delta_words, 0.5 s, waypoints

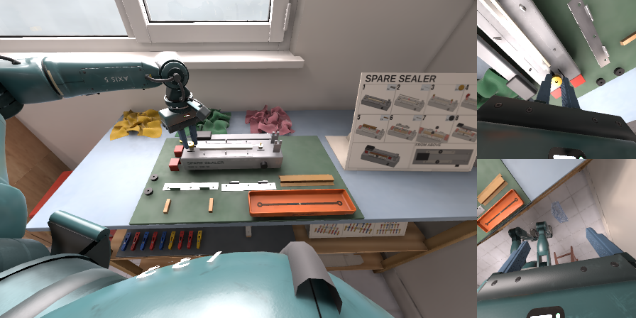R 419 133 106, -1 100 0, 95 1 -31, 110. L -152 342 416, -1 100 1, -76 0 -65, 20. Base. Head 18 45. Camera 438, 0 71 71, 100 0 0

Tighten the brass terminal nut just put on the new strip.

R left 1 tipaway 0 L right 1 tipnear 1 cw 60 close 20 B499500500 E496497
